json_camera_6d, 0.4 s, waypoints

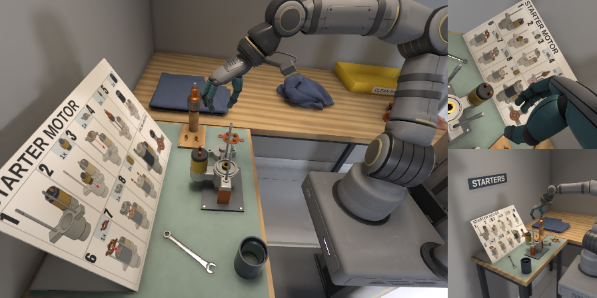R -7 -101 536, -15 67 73, -93 15 -33, 32, tips 12 17 104, 20 62 105, 6 62 105. Base. Camera 516, 12 -73 -68
{"arm": {"position": [-0.007, -0.101, 0.536], "rotation": [0.334, 0.725, -0.603, -0.931, 0.152, -0.332], "gripper": 0.032, "thumb": [0.012, 0.017, 0.104], "index": [0.020, 0.062, 0.105], "middle": [0.006, 0.062, 0.105]}, "base": [0.000, 0.000, 0.000]}

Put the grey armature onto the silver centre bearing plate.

{"arm": {"position": [-0.076, -0.200, 0.652], "rotation": [-0.058, 0.681, -0.730, -0.992, -0.122, -0.034], "gripper": 0.032, "thumb": [0.012, 0.017, 0.104], "index": [0.020, 0.062, 0.105], "middle": [0.006, 0.062, 0.105]}, "base": [0.000, 0.000, 0.000]}
